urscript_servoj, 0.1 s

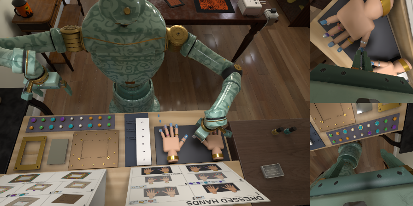R joints 125 70 -80 128 -116 140 -171, 370 -295 1024, -6 1 -100, 1 -100 -1, 110. L joints 84 60 -63 101 125 -125 -54, 524 349 867, 0 0 -100, 71 -71 0, 7. Torso joints 204. Base. Camera 778 71 1682, -47 7 -88, 5 100 5
servoj([2.1845, 1.2228, -1.4008, 2.2383, -2.0236, 2.4378, -2.9783]) # right
rq_move(0) # right
servoj([1.4574, 1.0501, -1.1016, 1.7621, 2.1827, -2.1767, -0.9400]) # left
rq_move(240) # left
set_torso([0.204])
set_base([0.000, 0.000, 0.0000])

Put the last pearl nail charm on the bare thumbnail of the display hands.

servoj([1.4364, 1.0464, -1.0977, 1.7619, 2.1557, -2.1563, -0.9526]) # left
rq_move(239) # left
set_base([0.000, 0.000, 0.0001])
